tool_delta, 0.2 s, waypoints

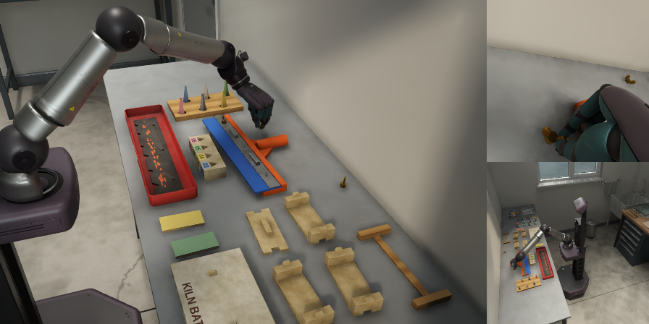R 57 688 1217, 0 100 0, 93 -1 -36, 0, tips 15 40 124, 16 54 125, 7 45 64, -10 41 57, -22 42 51. Base. Camera 1578, 1 56 83, 100 -1 0

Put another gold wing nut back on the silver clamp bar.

R462497474497499508500t502510496i502490496m500500500r499500500l500500500 B500500500
